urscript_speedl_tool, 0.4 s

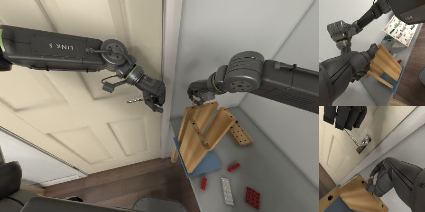R 133 314 315, 0 100 1, -46 -1 89, 0, tips 14 30 91, 16 45 92, 6 37 55, -8 36 48, -18 34 44. L -3 292 264, 19 98 -6, -94 20 28, 0, tips 61 -72 58, 17 -35 53, 4 -34 53, -8 -31 49, -18 -31 46. Base. Camera 1399, 0 73 68, 100 0 0

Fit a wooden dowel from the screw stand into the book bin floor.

speedl(in_tool([0.003, -0.001, 0.001, 0.01, 0.00, -0.01]), a=5) # right
rq_move(254) # right
set_thumb([0.001, -0.004, 0.002]) # right
set_index([0.000, 0.000, 0.000]) # right
set_middle([0.000, 0.000, 0.000]) # right
set_ring([0.000, 0.000, 0.000]) # right
set_little([0.000, 0.000, 0.000]) # right
speedl(in_tool([0.000, 0.000, 0.000, 0.00, 0.00, 0.00]), a=5) # left
rq_move(255) # left
set_thumb([0.000, 0.000, 0.000]) # left
set_index([0.000, 0.000, 0.000]) # left
set_middle([0.000, 0.000, 0.000]) # left
set_ring([0.000, 0.000, 0.000]) # left
set_little([0.000, 0.000, 0.000]) # left
set_base([0.000, 0.000, 0.000])
